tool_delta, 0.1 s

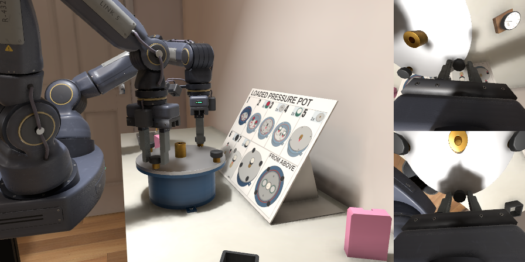R -99 196 633, 0 100 0, 90 0 -44, 38. L 4 196 809, 0 100 0, 1 0 100, 38. Base. Camera 327, -1 21 98, 100 3 0

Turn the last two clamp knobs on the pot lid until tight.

R500500500500500442506 L500500500500500442506 B500500500
